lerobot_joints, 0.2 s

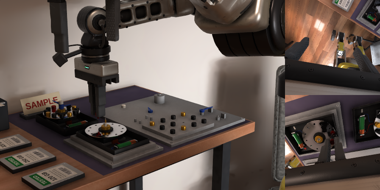R joints 88 2 -98 66 -88 82 -12, 490 32 922, -1 0 -100, 97 -26 -1, 11. L joints -8 122 33 125 -51 89 -134, 298 271 1142, 0 0 -100, 0 -100 0, 110. Torso joints 428. Base. Camera -190 824 1266, 55 -79 -28, -82 -57 -1
{"right_j1.pos": 88.3, "right_j2.pos": 2.3, "right_j3.pos": -97.9, "right_j4.pos": 66.1, "right_j5.pos": -87.9, "right_j6.pos": 82.5, "right_j7.pos": -11.5, "right_grip.pos": 10, "left_j1.pos": -7.5, "left_j2.pos": 121.9, "left_j3.pos": 32.8, "left_j4.pos": 125.3, "left_j5.pos": -51.1, "left_j6.pos": 88.8, "left_j7.pos": -133.7, "left_grip.pos": 100, "t1.pos": 427.6, "forward.pos": 0.0, "left.pos": 0.0, "turn_left.pos": 0.0}

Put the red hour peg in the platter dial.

{"right_j1.pos": 87.4, "right_j2.pos": 1.0, "right_j3.pos": -98.3, "right_j4.pos": 63.8, "right_j5.pos": -88.5, "right_j6.pos": 81.6, "right_j7.pos": -12.4, "right_grip.pos": 7, "left_j1.pos": -7.5, "left_j2.pos": 121.9, "left_j3.pos": 32.8, "left_j4.pos": 125.3, "left_j5.pos": -51.1, "left_j6.pos": 88.8, "left_j7.pos": -133.7, "left_grip.pos": 100, "t1.pos": 427.6, "forward.pos": -0.1, "left.pos": 0.1, "turn_left.pos": 0.0}
